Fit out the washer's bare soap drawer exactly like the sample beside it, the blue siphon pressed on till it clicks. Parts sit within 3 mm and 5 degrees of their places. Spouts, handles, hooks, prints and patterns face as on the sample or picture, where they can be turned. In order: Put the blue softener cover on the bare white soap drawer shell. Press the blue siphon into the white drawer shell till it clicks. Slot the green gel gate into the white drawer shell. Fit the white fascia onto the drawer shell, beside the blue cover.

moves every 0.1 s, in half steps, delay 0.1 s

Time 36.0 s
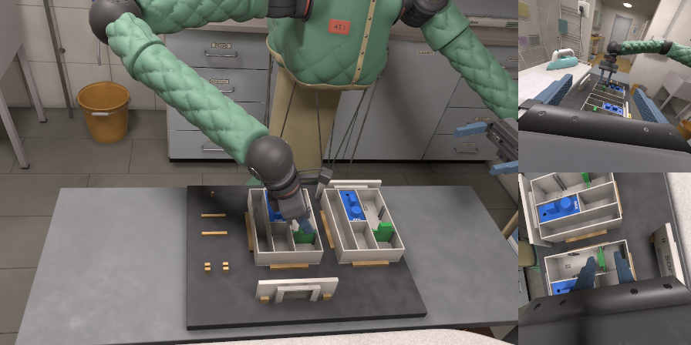C542 R545676407549587507512501401034e431608494 L624629427405507469469499595110e738683537

R487498415e554512451
R487498411498500499500e556514452
R489496411e562516448
R490494426e559514454
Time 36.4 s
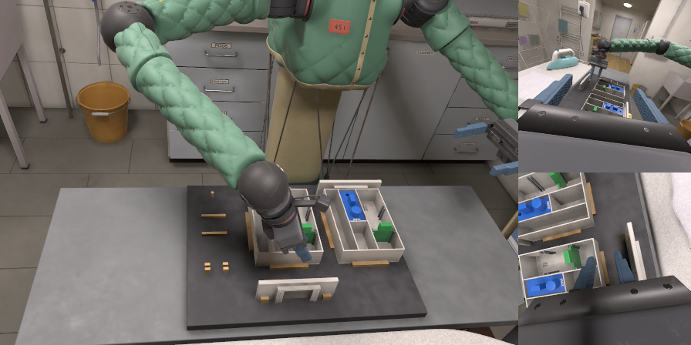C542 R542676390550586507513501401034e437609488 L624629427405507470469499595110e738683537

R492496445
R495496462
R497496479
hold
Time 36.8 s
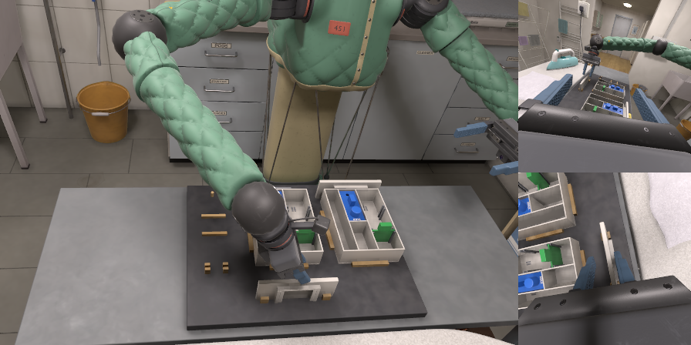C542 R541676378550586507513500401034e445610482 L624629427405507470469499595110e738684537

R500496500
hold
hold
hold
R501504503
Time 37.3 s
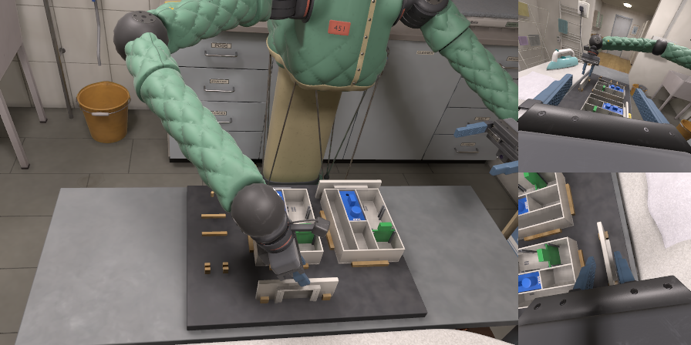C542 R541676378550586506513500401034e446611482 L624629427405507469469499595110e738684537

R499512502
R499518502
R501522503500500500489
R501520503
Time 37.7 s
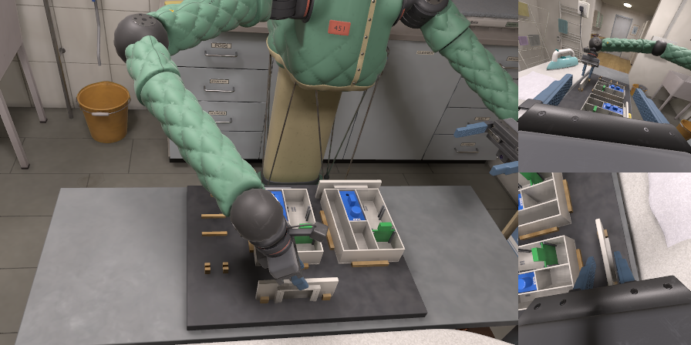C542 R540680378550586506512500401034e446612481 L624629427405507469469499595110e738684537

R501512503
hold
hold
R501496503500500500477
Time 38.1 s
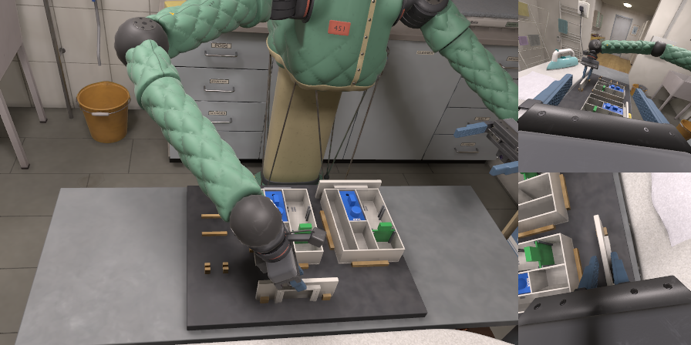C542 R540683378550586507513500401023e446614481 L624629427405507470469499595110e738684537

hold
hold
hold
hold
hold
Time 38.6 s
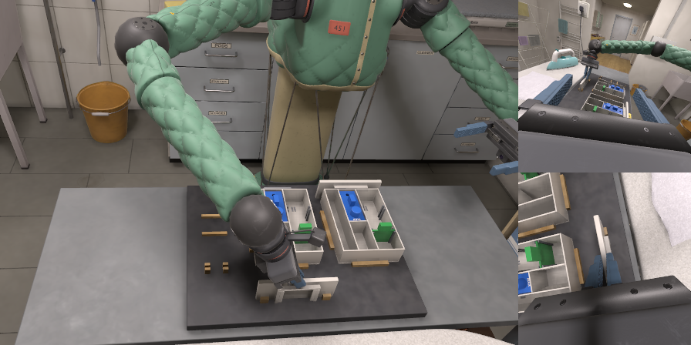C542 R540683378550586507513501401009e446614481 L624629427405507469469499595110e738684537

hold
R501486503
R502472505
R501456516
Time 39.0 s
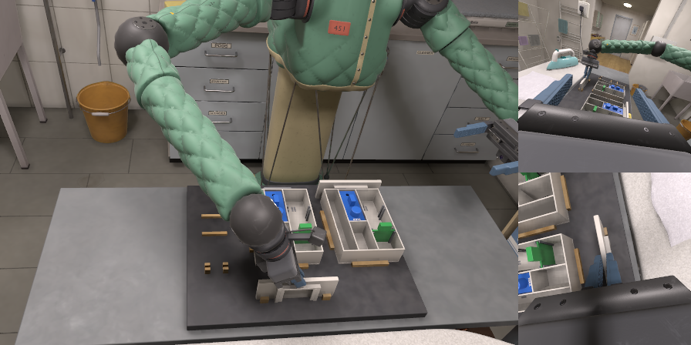C542 R540681378550586507512501401009e446613481 L624629427405507470469499595110e738684537

R497446532
R492442556e478476518
R490444578e461474532
R489450593e452482541
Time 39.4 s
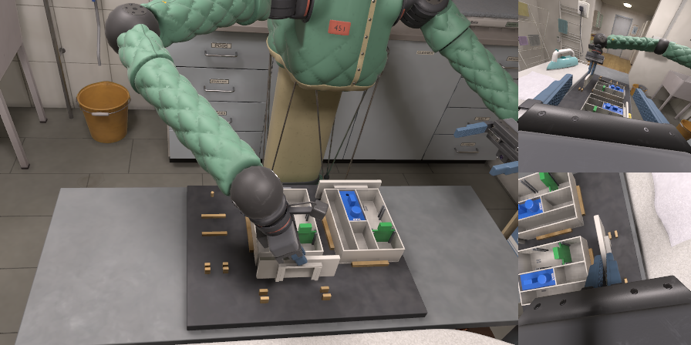C542 R539671386550586506512500401009e440609486 L624629427405507470469499595110e738683537

R488458599500500500500e451492545
R488470599e452498545
R488482604e454498546
R487490605e456502547
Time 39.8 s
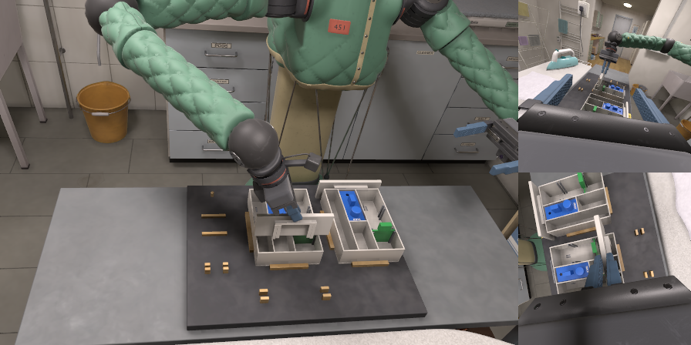C542 R537663407550586505512499401009e427605498 L624629427405507469469499595110e738683537

R488496608e458506548
R489496606
R489496606
R487496601
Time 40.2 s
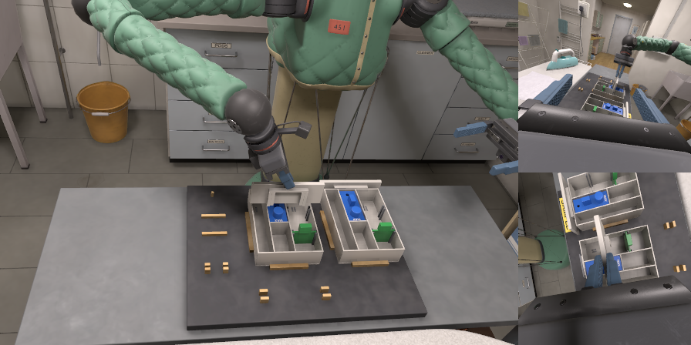C542 R534663430550586506512499401009e415605512 L624629427405507470469499595110e738683537

R491500589e473506540
R494510569
R495520549
R498524526
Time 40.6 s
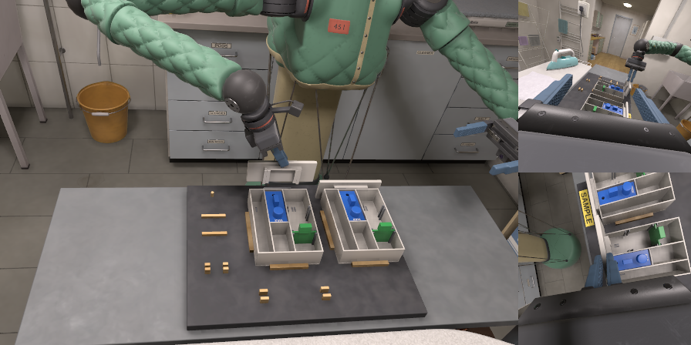C542 R532665447550586506512500401009e407607523 L624629427405507469469499595110e738683537

R500518509
R501508503
hold
hold
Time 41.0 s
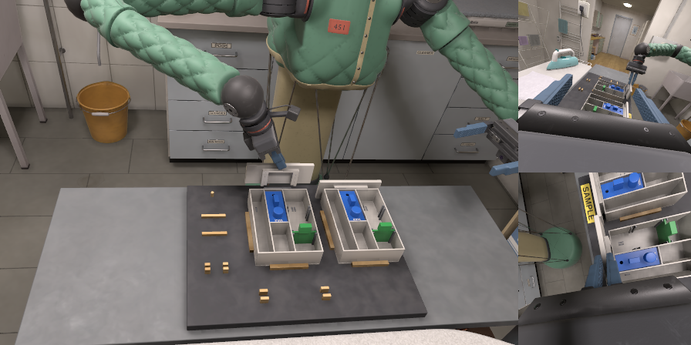C542 R531669449550586506512500401009e406609525 L624629427405507470469499595110e738683537

hold
hold
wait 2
R503504504
R503510504
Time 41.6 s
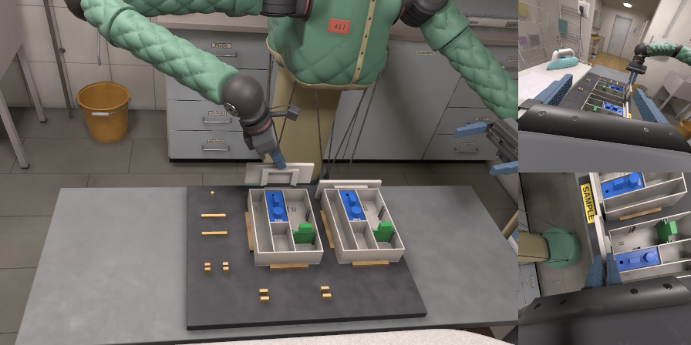C542 R531668449550586506512500401009e406609525 L624629427405507469469499595110e738683537

R501512503
R501510503
R502506501
R504502497
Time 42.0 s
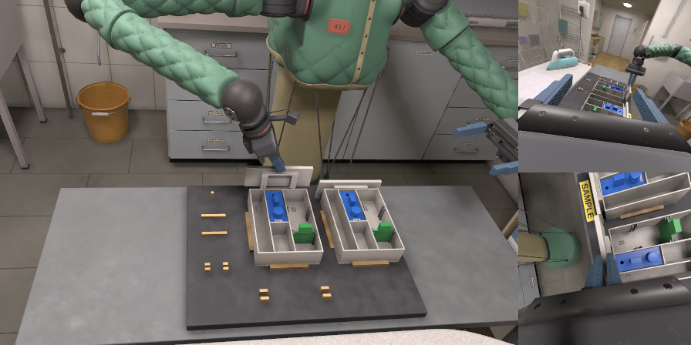C542 R531672449550586506512500401009e406610525 L624629427405507469469499595110e738683537

R503502499
R502504501
R501510503
R501514503
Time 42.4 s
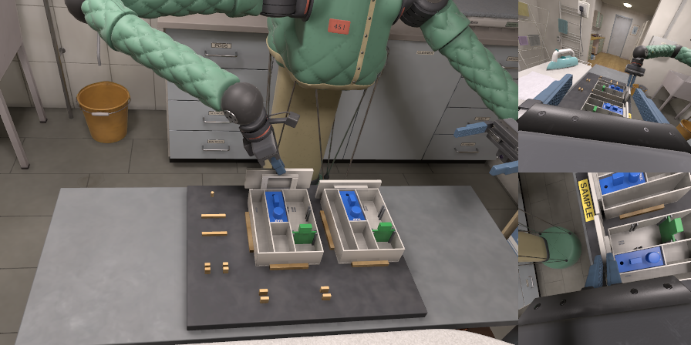C542 R532673449550586506512500401009e406610525 L624629427405507469469499595110e738683537

R499512502
hold
hold
hold
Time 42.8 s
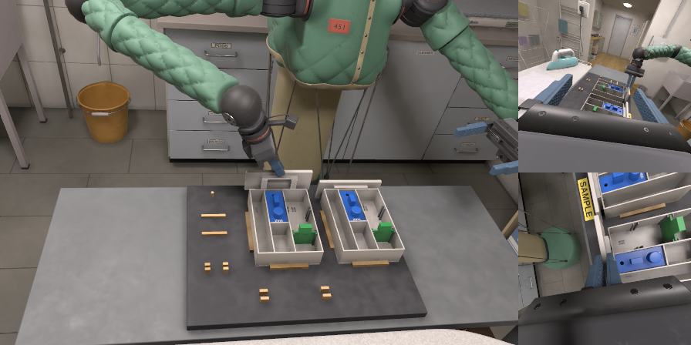C542 R531674449551586506512500401009e406611525 L624629427405507469469499595110e738683537

R501514503
R501526503
R501536503
R501538503
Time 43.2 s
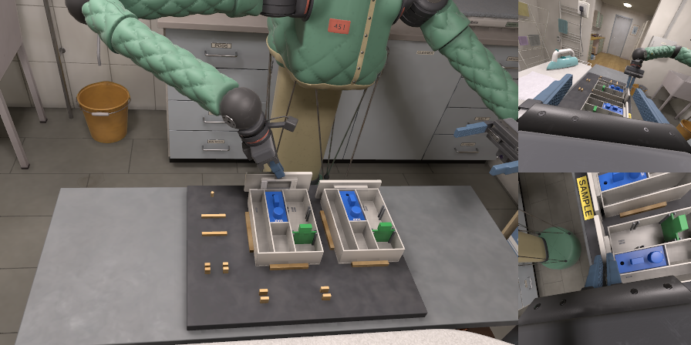C542 R531676449551586506512500401009e406612524 L624629427405507469469499595110e738683537

R503538504e513504479
R505536503e514502478
R505530503
R504530504
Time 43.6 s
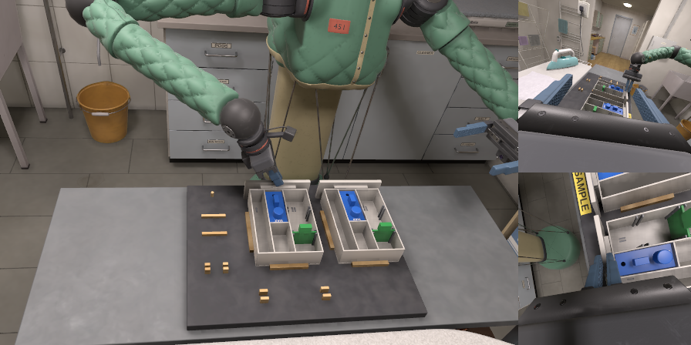C542 R532683448550586506512500401009e407612523 L624629427405507469469499595110e738683537

hold
hold
hold
hold
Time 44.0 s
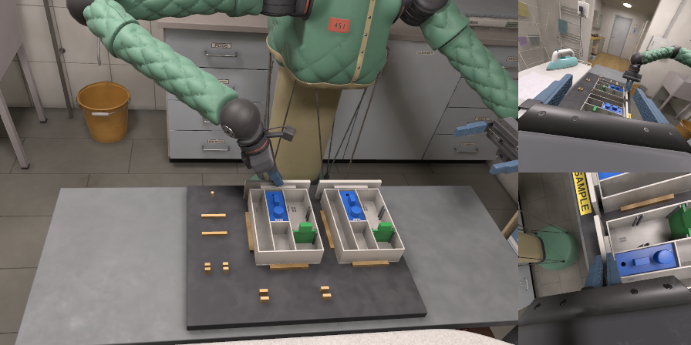C542 R532683449551586505512499401009e407613523 L624629427405507469469499595110e737684537

hold
R504530504
R504528504
R503514504
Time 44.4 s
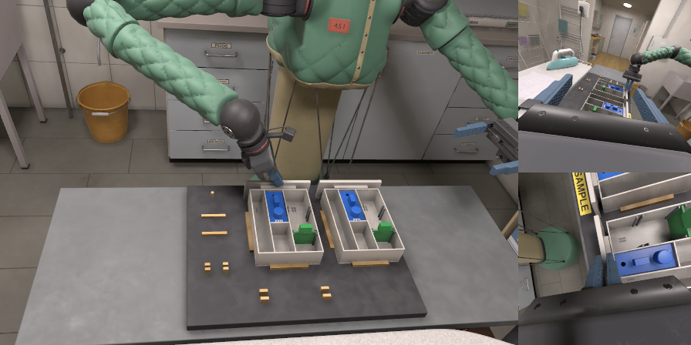C542 R532683448551586506512499401009e407613523 L624629427405507469469499595110e737684537

R500500504501500503511
R500498504
R500498504
hold
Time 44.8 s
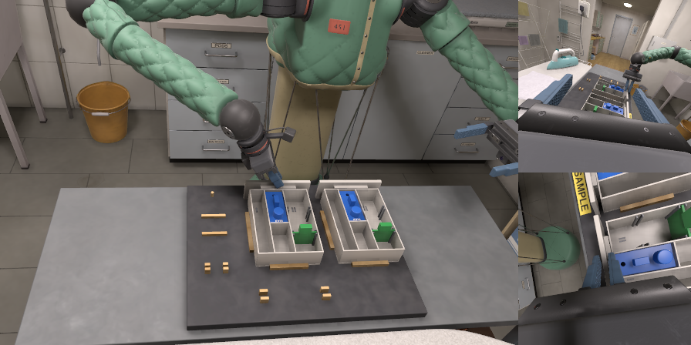C542 R532683448551586506512500401020e407613523 L624629426405507469469499595110e738684537

hold
hold
hold
hold
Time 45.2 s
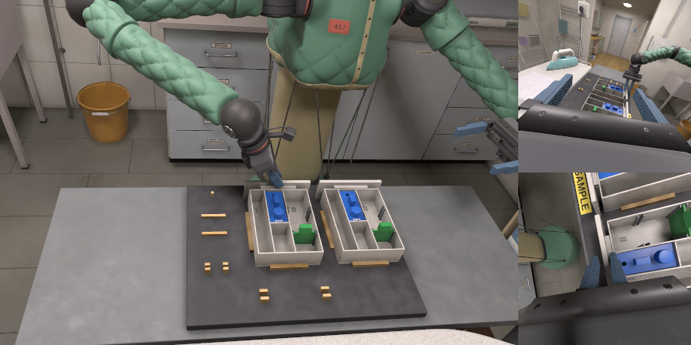C542 R531683449550586506512500401020e406613524 L624628427405507469469499595110e738683537

hold
hold
R501484503
R499468502
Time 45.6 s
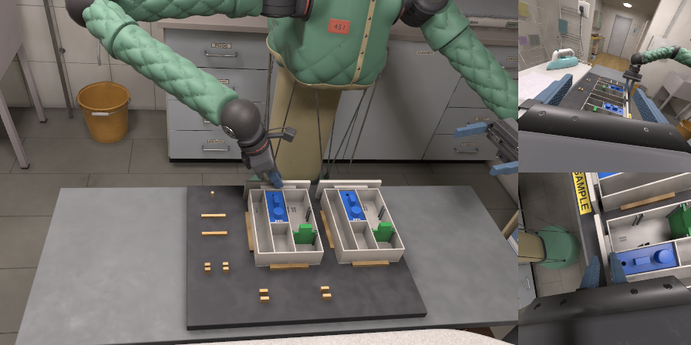C542 R531683449550586506512500401020e406613524 L624629427405507470469499595110e738683537

R495444502
R486426502500500500540e501482503
R476416499500500500540e494478512
R468414497500500500540
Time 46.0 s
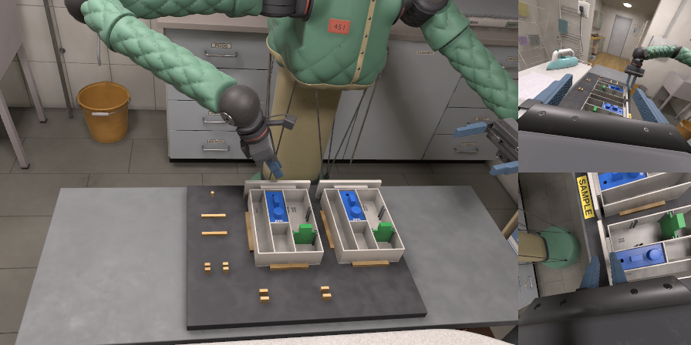C542 R529670448550586506512500401020e404609528 L624629427405507470469499595110e738683537

R468422497500500500540
R476438499500500500540
R486456502500500500540
R490472502502500501523
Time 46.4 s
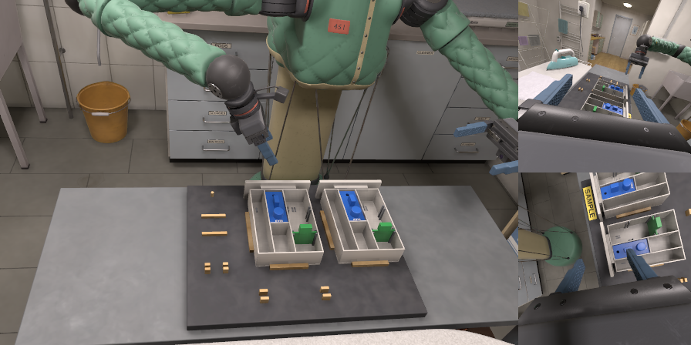C542 R523656448550586506512499401087e403608531 L624629427405507469469499595110e738683537

R497486501
hold
hold
hold
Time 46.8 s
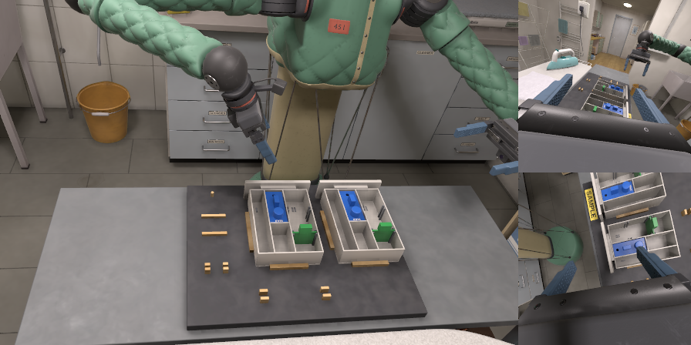C542 R521653447550586506512500401110e402608532 L624629427405507469469499595110e738683537

hold
hold
hold
hold
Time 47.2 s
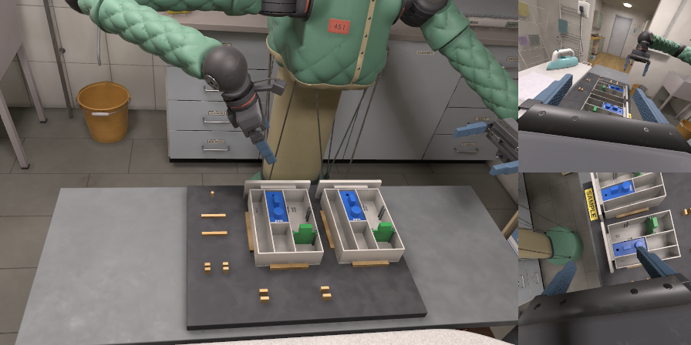C542 R521653447550586506512500401110e402608532 L624629427405507470469499595110e738683537

hold
hold
hold
hold
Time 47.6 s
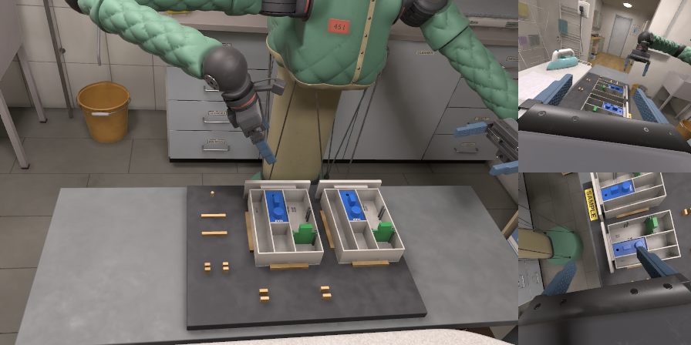C542 R521653447550586506512500401110e402608532 L624629427405507469469499595110e738683537

done
